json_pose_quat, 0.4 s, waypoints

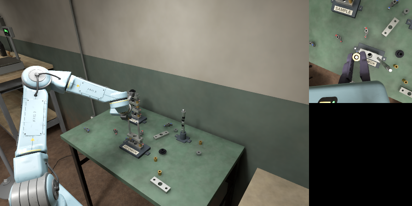R 594 126 195, 50 29 -81, 50 -87 0, 16. Base. Camera -26 -592 767, 67 58 -47, 63 -77 -5
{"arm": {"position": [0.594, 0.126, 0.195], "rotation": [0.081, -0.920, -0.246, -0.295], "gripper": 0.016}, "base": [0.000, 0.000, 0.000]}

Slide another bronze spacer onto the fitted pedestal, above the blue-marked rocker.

{"arm": {"position": [0.594, 0.126, 0.151], "gripper": 0.000}}
